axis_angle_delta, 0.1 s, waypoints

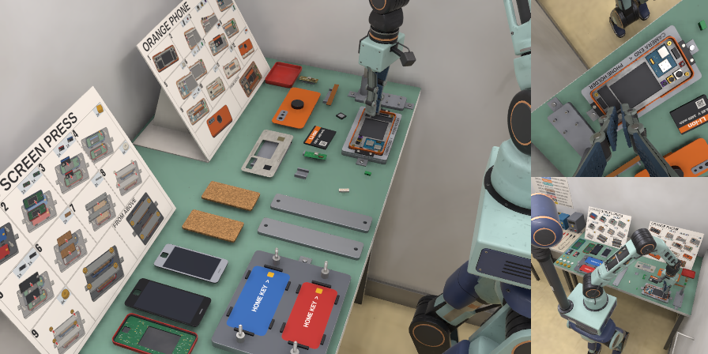R 370 -349 49, 0 -1 -100, 33 94 -1, 9. Base. Camera 177 984 933, 25 -72 -64, -94 -34 2

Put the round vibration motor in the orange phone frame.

position: 0.4 -0.1 0.2; gripper: 0.8
base: 0.0 0.0 0.0
